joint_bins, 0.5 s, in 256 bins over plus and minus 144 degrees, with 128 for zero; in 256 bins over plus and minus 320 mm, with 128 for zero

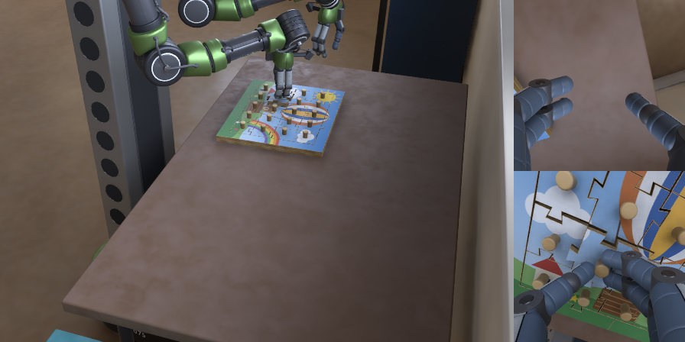R joints -52 6 93 43 -88 107, 279 177 51, -7 4 -100, 63 -77 -8, 6, tips 0 -13 145, 12 10 147, -12 10 147. L joints 31 -18 125 -27 -77 -138, 322 425 91, 0 0 -100, 27 96 0, 50, tips 0 34 145, 12 -33 147, -12 -33 147. Torso joints 660. Base. Camera 928 -1207 852, -38 72 -58, 89 46 0

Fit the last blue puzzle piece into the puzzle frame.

128 128 127 128 129 127 5 128 128 128 128 128 128 128 128 128 128 128 128 128 128 128 100 128 128 128 128 128 128 128 128 128 128 128 128 128
